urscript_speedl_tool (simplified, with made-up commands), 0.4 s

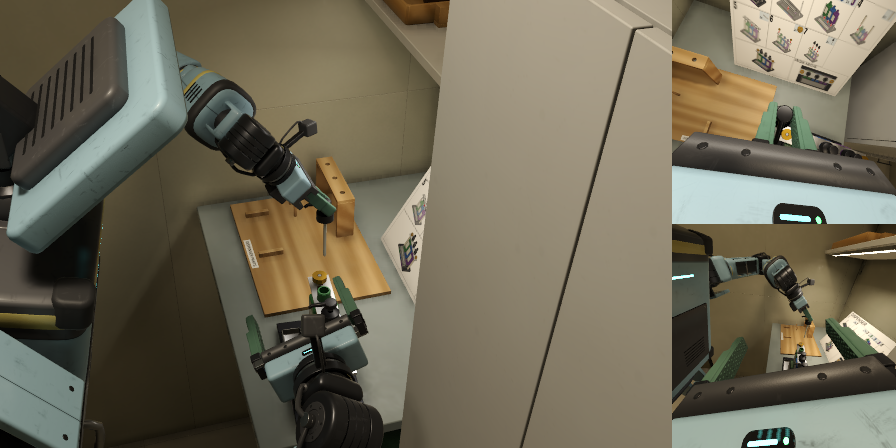R -36 671 708, -26 7 96, 90 -33 26, 110. L -3 804 1117, 62 75 23, 35 0 -94, 20. Base. Camera 1081, 1 60 80, 100 -2 0

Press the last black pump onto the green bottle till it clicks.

right: speedl(in_tool([0.000, 0.000, 0.000, 0.00, 0.00, 0.00]), a=5)
right: rq_move(0)
left: speedl(in_tool([-0.053, 0.163, -0.032, -0.01, 0.01, 0.03]), a=5)
left: rq_move(254)
set_base([0.000, 0.000, 0.000])
